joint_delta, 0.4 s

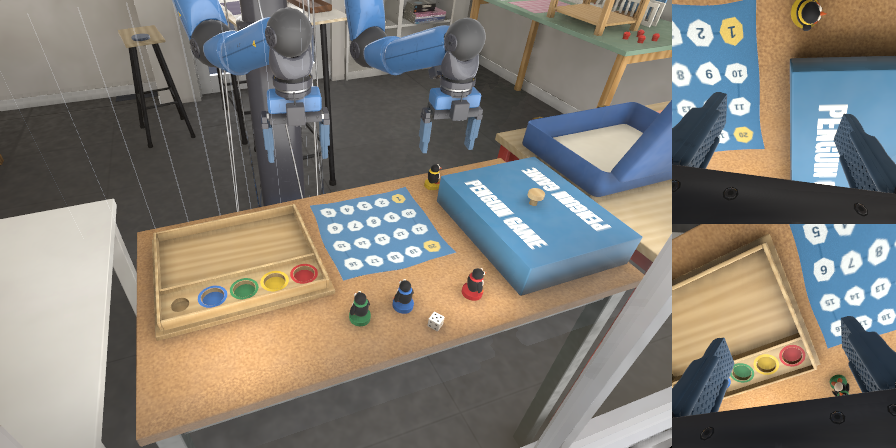R joints -31 29 84 0 -113 31, 517 47 217, 0 0 -100, 0 100 0, 94. L joints 24 10 103 0 -114 -24, 449 380 172, 0 1 -100, 0 100 1, 94. Torso joints 765. Base. Camera 1272 25 655, -76 10 -64, 13 99 0

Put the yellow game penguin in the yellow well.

R498500500499499501500 L502499501501500498500 B533532596
